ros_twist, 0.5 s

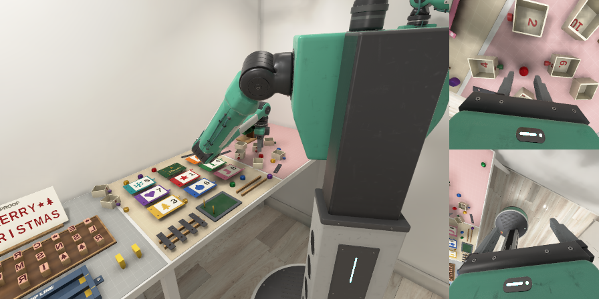R 492 -304 1244, 0 0 -100, 0 -100 0, 110. L 507 272 829, 0 1 -100, 100 -9 0, 44. Base. Camera -631 201 1366, 88 20 -43, 20 -98 -6

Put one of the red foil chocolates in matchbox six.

right_twist: {linear: {x: 0.000, y: 0.001, z: 0.000}, angular: {x: 0.00, y: 0.00, z: 0.00}}
right_gripper: {position: 0.110}
left_twist: {linear: {x: 0.000, y: -0.009, z: -0.028}, angular: {x: 0.00, y: 0.00, z: 0.00}}
left_gripper: {position: 0.044}
cmd_vel: {linear: {x: 0.000, y: 0.000}, angular: {z: 0.000}}
